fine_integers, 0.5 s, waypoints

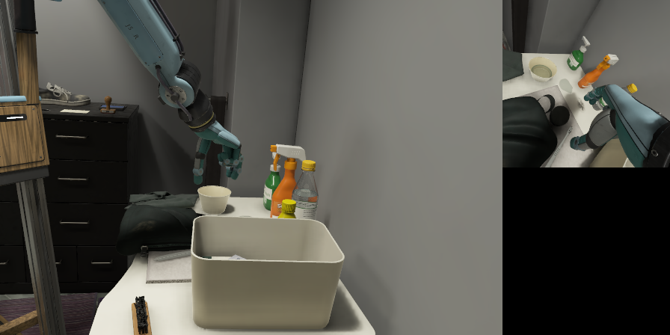R 560 409 892, 0 0 -100, 21 98 0, 80, tips 15 -1 124, 23 94 126, 6 94 125, -10 41 66, -22 39 60. Camera 1139 -286 1166, -55 79 -27, 81 59 8
56015,40930,89158,3265,31204,-55,7994,1504,-52,12424,2350,9444,12569,594,9442,12528,-994,4061,6601,-2169,3936,5973

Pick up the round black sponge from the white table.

54465,44805,82072,15,31377,5,8013,1523,-11,12420,2396,9452,12558,594,9459,12529,-1016,4027,6564,-2152,3943,5972
